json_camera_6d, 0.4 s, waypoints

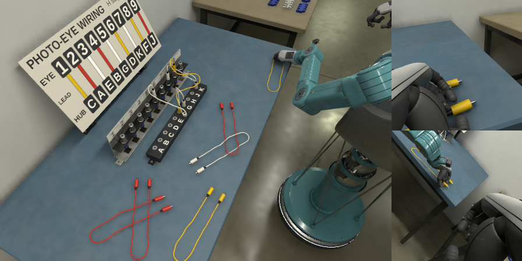R 813 -461 1233, 0 60 80, -97 -20 15, 14, tips 17 26 106, 17 67 108, 6 44 74. L 453 -357 1401, 20 6 98, 94 27 -21, 14, tips 17 -26 106, 17 -68 108, 6 -43 74. Base. Camera 909, 0 -60 -80
{"right": {"position": [0.813, -0.461, 1.233], "rotation": [-0.253, 0.775, -0.579, -0.968, -0.200, 0.154], "gripper": 0.014, "thumb": [0.017, 0.026, 0.106], "index": [0.017, 0.067, 0.108], "middle": [0.006, 0.044, 0.074]}, "left": {"position": [0.453, -0.357, 1.401], "rotation": [0.280, -0.960, -0.002, 0.939, 0.274, -0.206], "gripper": 0.014, "thumb": [0.017, -0.026, 0.106], "index": [0.017, -0.068, 0.108], "middle": [0.006, -0.043, 0.074]}, "base": [0.000, 0.000, 0.000]}

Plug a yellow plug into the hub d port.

{"right": {"position": [0.813, -0.461, 1.235], "rotation": [-0.258, 0.772, -0.581, -0.966, -0.204, 0.157], "gripper": 0.014, "thumb": [0.017, 0.026, 0.106], "index": [0.017, 0.067, 0.108], "middle": [0.006, 0.043, 0.073]}, "left": {"position": [0.453, -0.356, 1.401], "rotation": [0.279, -0.960, 0.000, 0.940, 0.273, -0.206], "gripper": 0.006, "thumb": [0.017, -0.031, 0.106], "index": [0.018, -0.060, 0.108], "middle": [0.006, -0.043, 0.074]}, "base": [0.000, 0.001, 0.000]}
